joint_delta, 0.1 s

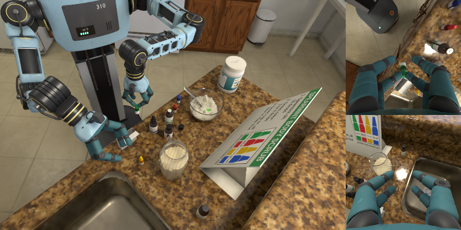R joints 49 13 -15 91 40 -85 79, 656 -119 1135, 62 45 -64, 59 -81 0, 36, tips 19 -26 131, 19 26 131, -19 26 131, -19 -26 131. L joints 84 22 -80 99 85 -98 -57, 440 30 1037, 1 0 -100, 68 73 1, 32, tips 19 24 131, 19 -24 131, -19 -10 127, -19 11 127. Torso joints 751. Base. Camera 954 -166 1681, -49 35 -80, 50 86 7

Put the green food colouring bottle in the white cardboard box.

R500500500500501500499501t500500500i500500500m500500500r500500500 L517403502351481502613499i500500500m500510496r500491496 B500500500
